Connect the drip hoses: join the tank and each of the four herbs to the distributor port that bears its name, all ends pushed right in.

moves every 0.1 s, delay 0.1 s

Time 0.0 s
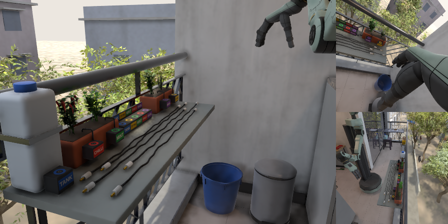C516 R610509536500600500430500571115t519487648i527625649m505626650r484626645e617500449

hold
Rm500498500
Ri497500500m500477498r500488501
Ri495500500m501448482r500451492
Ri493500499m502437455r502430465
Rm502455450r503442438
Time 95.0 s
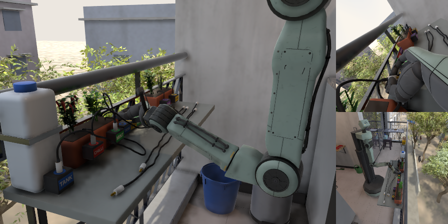C516 R457572491411529536537500593001t522542629i525569631m508554575r487552567e569580399

R500499501
R502493504499499498500
R505483509498496495500
R508480514497493492500t502510496i501490495
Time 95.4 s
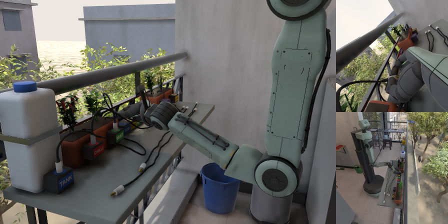C516 R458570492411531534536500593000t522542629i525569631m508554575r487552567e569580399

R510482517497491490500t502509496i501491495
R510486517497490490500
R510490516498490489500
R509492515498490488500
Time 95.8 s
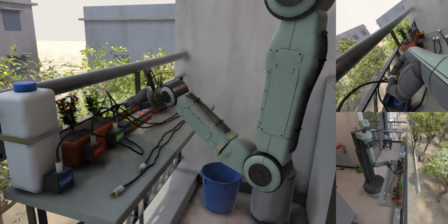C516 R462563499413545520523500597001t521542629i524569631m508554575r487552567e564580404

R509494514499490487500
R508496513499489487500t502511495i502489494
R508498513499489488500t502509496i502491495
R508498513500490488500t502511495i502489494
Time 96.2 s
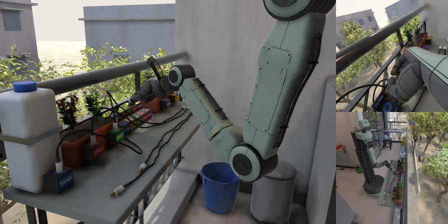C516 R466562505422562504504499600001t521542629i524569631m508554575r487552567e556578416

R508499513500490487500t502510495i502491495
R508499512501489488500t502511494i502489494
R508499512501489488500t502511495i502490495
R508500512501490488500t502510496i501491495
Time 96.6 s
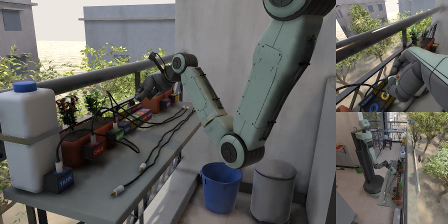C516 R470562509433574494490498599000t521542629i525569631m508554575r487552567e552576424

R508500512502490488500t503511495i502490494
R508501512503490488500t503510495i502491495
R508501512504490488500
R508502512504489488500t502509496i501493496
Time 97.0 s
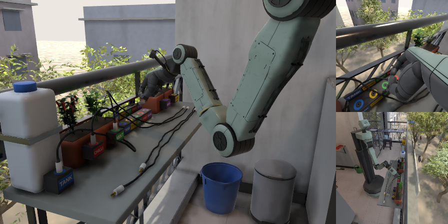C516 R474563514449585488474498597000t523548626i526563628m508554575r487552567e548572434

R508503512504489488500t501508497i501493497
R508502511504490489500t499498502i499501503m500498514r500496513
R508502510505490489500t499502502i499500503
R508503510506490489500t500502500i499499500m500500510r500498509
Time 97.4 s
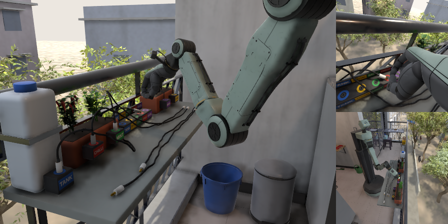C516 R479564519467593487458498591000t522547628i526563630m508552583r487549574e545568442

R505502508505493493500t502511494i502491494m500501499r500501499
R502501503502497497500t502508495i502492495m500500496r500500496
Rt501503499i500497499m500500496
R500500500t500501499i499499500m500500496r500500497
